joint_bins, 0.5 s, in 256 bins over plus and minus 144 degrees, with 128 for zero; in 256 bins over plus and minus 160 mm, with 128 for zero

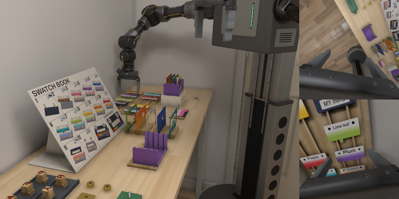R joints 83 62 -122 86 -52 0 -110, 443 -534 51, -1 0 -100, 70 -71 0, 110. L joints 135 32 -133 89 -75 37 138, 551 350 440, 0 0 -100, 0 -100 0, 110. Torso joints 856. Base. Camera 1027 947 494, -42 -86 -30, -90 44 0

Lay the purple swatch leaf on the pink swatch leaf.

125 126 128 125 131 128 127 254 128 128 128 128 128 128 128 255 128 128 128 128
